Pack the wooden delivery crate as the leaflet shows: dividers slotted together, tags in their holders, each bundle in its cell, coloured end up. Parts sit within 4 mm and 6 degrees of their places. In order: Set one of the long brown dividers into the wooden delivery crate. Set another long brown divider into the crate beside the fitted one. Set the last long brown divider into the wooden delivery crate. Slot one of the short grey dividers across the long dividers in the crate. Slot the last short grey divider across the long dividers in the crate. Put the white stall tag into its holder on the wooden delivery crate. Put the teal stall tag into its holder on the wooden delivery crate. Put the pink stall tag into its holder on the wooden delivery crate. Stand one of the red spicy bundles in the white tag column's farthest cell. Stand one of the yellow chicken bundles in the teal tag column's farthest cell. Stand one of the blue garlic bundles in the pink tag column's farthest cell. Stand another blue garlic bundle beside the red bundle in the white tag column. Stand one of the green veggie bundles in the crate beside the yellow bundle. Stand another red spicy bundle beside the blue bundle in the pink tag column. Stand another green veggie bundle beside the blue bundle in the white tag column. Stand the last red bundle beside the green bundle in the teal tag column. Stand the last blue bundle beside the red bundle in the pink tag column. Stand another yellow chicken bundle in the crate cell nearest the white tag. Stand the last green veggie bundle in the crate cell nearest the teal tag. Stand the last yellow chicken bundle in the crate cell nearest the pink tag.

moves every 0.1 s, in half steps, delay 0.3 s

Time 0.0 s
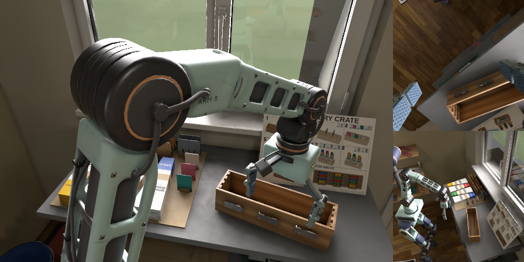C533 R546633361500600500422500562138e481533310

hold
B501501502
B504505505
B507510511
B511515517
B514520522
B517525526
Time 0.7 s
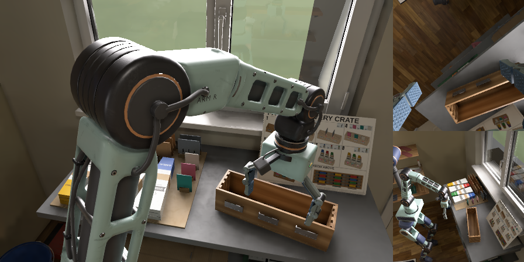C533 R544633364500600500421500562138e481533312

B520528530
B522531534
B524534537
B525536538
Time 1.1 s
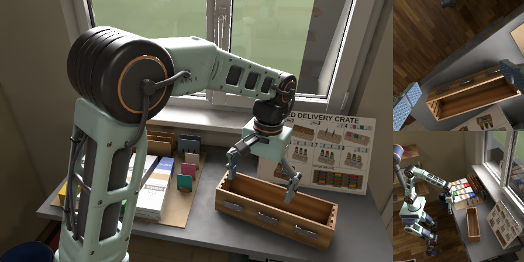C533 R535633381500600500417500556138e476533323

B526537540
B526538541
B526538541
B525537540
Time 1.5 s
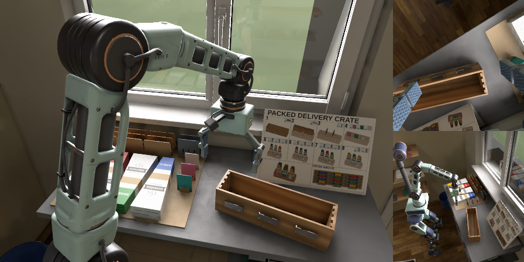C533 R519633407500600499411500546138e467533342

B523534538
B522532535
B521529532
B519526528
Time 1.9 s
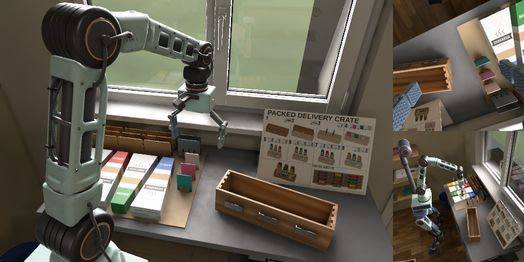C533 R497633433500600499406500535138e453533362

B516523525
B512518520
B509513515
B506508508
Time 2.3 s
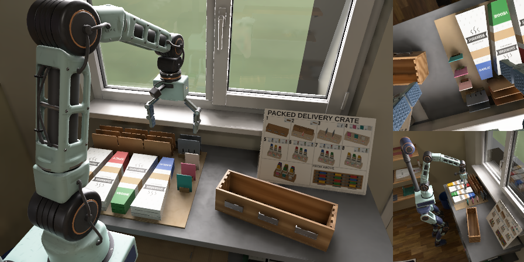C533 R478633451500600499403500526138e441533377

B503503503
hold
hold
hold
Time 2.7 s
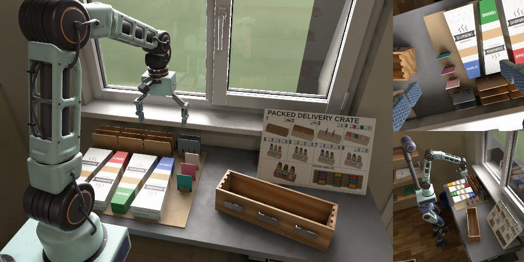C533 R470633457500600499402500522138e435533383

hold
hold
hold
R487510517500510500500
